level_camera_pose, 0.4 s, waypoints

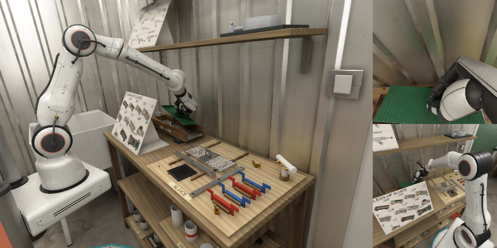R -65 327 1187, -47 71 53, 88 28 40, 0, tips 22 56 176, 26 76 178, 9 64 89, -15 61 79, -31 60 72. Base. Camera 483, -2 33 94, 100 7 0
R484582547453571553588528540000t500500500i500500500m500500500r500500500l500500500 B500500500

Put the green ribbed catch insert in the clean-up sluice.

R484584547454573551587527540000t505520493i502478491l501499500
